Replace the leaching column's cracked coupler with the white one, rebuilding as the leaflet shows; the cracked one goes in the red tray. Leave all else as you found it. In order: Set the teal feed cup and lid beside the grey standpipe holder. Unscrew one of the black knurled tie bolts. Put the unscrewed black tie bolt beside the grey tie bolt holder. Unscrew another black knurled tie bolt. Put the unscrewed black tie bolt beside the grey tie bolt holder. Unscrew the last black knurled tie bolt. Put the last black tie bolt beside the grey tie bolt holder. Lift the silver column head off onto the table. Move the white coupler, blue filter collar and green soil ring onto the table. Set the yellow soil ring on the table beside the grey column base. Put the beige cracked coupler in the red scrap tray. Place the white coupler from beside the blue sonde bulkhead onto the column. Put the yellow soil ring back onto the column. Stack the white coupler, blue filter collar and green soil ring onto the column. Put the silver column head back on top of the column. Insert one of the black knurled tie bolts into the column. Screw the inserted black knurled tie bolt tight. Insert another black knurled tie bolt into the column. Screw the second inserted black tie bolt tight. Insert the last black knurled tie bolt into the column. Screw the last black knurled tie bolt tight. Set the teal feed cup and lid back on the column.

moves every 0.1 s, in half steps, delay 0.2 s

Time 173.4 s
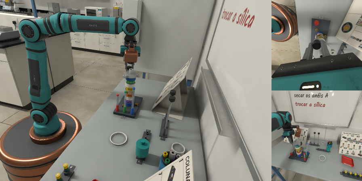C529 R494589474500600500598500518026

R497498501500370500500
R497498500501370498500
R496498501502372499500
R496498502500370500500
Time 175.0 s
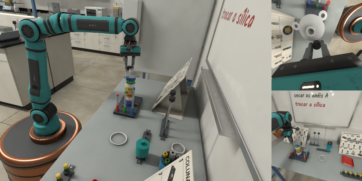C529 R494589474500600500404500473026

R497498501500378500500
R497498500500416500500
R497498499500458500500
hold
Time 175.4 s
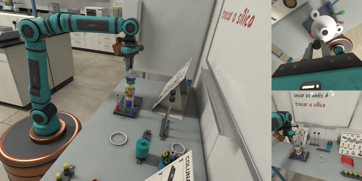C529 R494589474500600500450500413026

hold
hold
R498498501500502500510
R498498501500510500500
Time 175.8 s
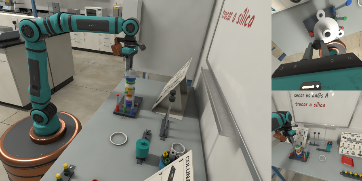C529 R494589474500600500459500409026

R498498501500546500500
R497498499500588500500
R497498499500618500500
R497498500500628500500
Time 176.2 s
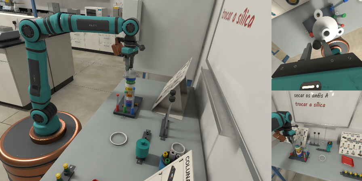C529 R494589474500600500445500416036

R497498500500630500500
R497496501500630500500
R497496501500630500500
R498498500500628498500
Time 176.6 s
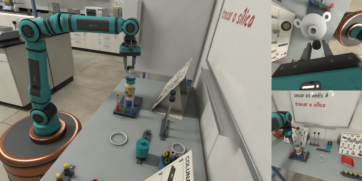C529 R494589474500600500402500480036

R498498500500628498500
R497498499500628500500
R498496501500630500500
R497498500500630500500
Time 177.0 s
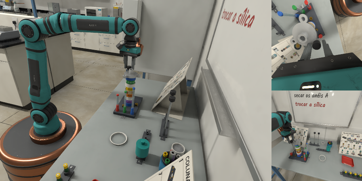C529 R494589474500600500418500557036

R497498500500630500500
R497498501500630500500
R498498499500630500500
R498498500498628500500
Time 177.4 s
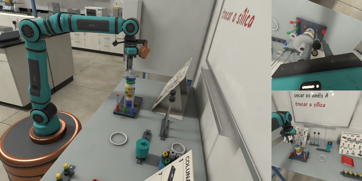C529 R494589474500600500485500599036

R498498500500628498500
R498498501499628498500
R498496501500630500500
R497496500500630500500
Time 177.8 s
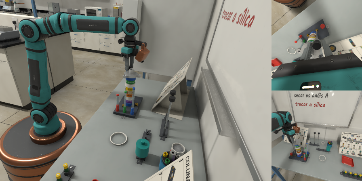C529 R494589474500600500560500580036

R497498500500630500500
R498498499500628500500
R498498500500628500500
R500498500500630502500
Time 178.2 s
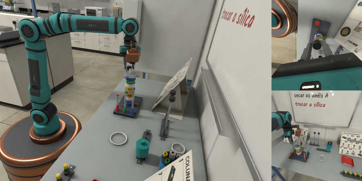C529 R494589474501600500599499511036

R498498500500630502500
R498498501500630500500
R497498499500628500500
R497496500500622500500
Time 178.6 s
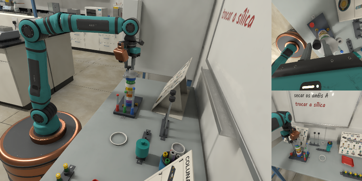C529 R494589474500600500577500436036

R497498501500584500500
R498498499500542500500
hold
hold
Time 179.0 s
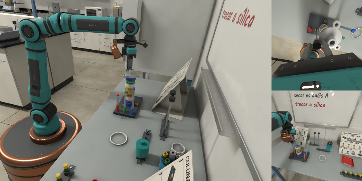C529 R494589474500600500521500402036

hold
R498498502500498500482
R498498502500490500500
R498498502500452500500
R498498502500412500500
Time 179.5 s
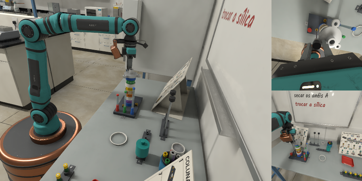C529 R494589474500600500519500402032

R498498501500382500500
R497498501500372500500
R497498500500368500490
R499498501500370500500
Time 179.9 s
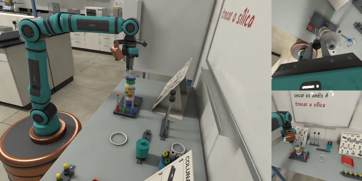C529 R494589474500600500559500419026

R498496501500370500500
R496496501500370500500
R496498503500370500500
R498498502500370500500
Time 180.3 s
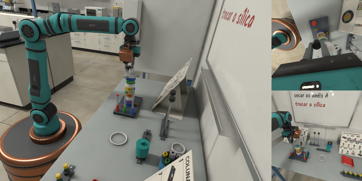C529 R494589474500600500599500487026

R498498501500370500500
R496498503500370500500
R496496502500370500500
R496496501500370500500
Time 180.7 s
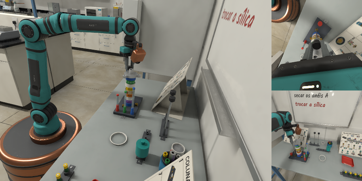C529 R494589474500600500578500563026

R496498502500370500500
R496498501500370500500
R496498500500370500500
R496498501500370500500
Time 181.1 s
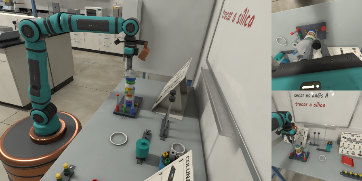C529 R494589474500600500508500600026

R496498501500370500500
R496498500500370500500
R497498500500370500500
R497498500500372500500
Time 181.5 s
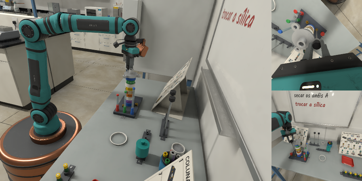C529 R494589474500600500433500574026

R496498500500372500500
R496496501500370500500
R496498500500370500500
R498498500500370500500
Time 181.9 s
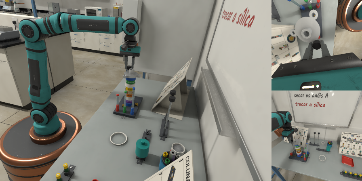C529 R494589474500600500400500504026

R498498499500372500500
R497498501500378500500
R497498500500416500500
R497498499500458500500
